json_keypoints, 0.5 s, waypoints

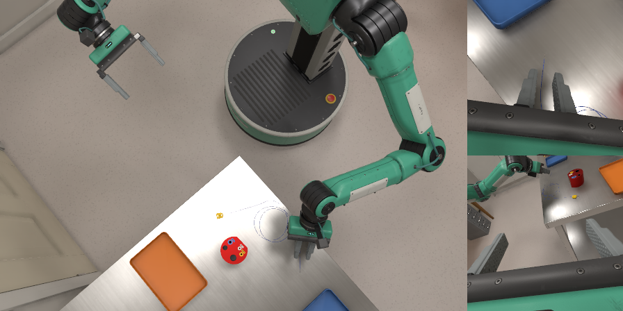R 587 -7 1129, -14 89 -42, 98 5 -21, 110. L 521 586 898, 49 47 -73, 71 -70 2, 22. Camera 651 441 2121, -12 -16 -98, -79 61 0
{"right": {"points": [604.1, -114.7, 1179.9, 524.0, -10.7, 1142.8, 650.8, -4.0, 1115.2]}, "left": {"points": [462.0, 529.4, 986.0, 535.5, 571.3, 898.4, 505.7, 600.8, 897.5]}}

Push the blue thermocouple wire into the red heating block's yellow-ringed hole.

{"right": {"points": [604.1, -115.0, 1179.7, 524.0, -10.8, 1142.7, 650.9, -4.2, 1115.2]}, "left": {"points": [461.6, 522.8, 977.5, 537.0, 569.6, 894.1, 507.1, 599.1, 894.1]}}
